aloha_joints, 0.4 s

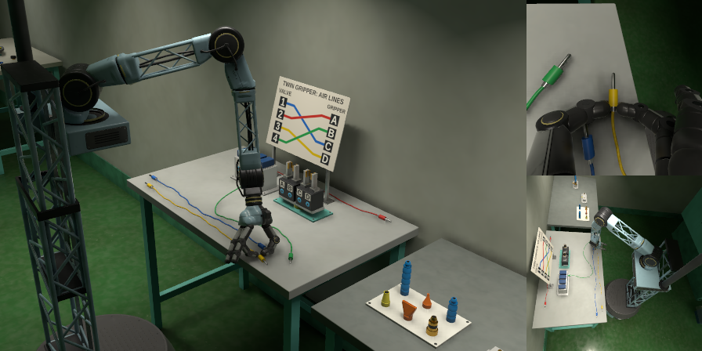R joints 25 70 -9 106 89 -22 68, 483 -433 10, -18 -48 -86, -98 13 13, 8, tips 0 -18 158, 30 106 171, 0 13 160, -30 106 171. Torso joints 751. Base. Camera -448 -1943 1116, 48 77 -41, 85 -53 0
[0.431, 1.225, -0.152, 1.854, 1.561, -0.391, 1.184, 0.05, 0.000, -0.018, 0.158, 0.030, 0.106, 0.171, 0.000, 0.013, 0.160, -0.030, 0.106, 0.171, 0.751, 0.000, 0.000, 0.000]

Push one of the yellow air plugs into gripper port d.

[0.393, 1.182, -0.167, 1.898, 1.469, -0.389, 1.199, 0.00, 0.000, -0.007, 0.151, 0.030, 0.099, 0.175, 0.000, -0.004, 0.149, -0.030, 0.099, 0.175, 0.751, 0.000, 0.000, 0.000]
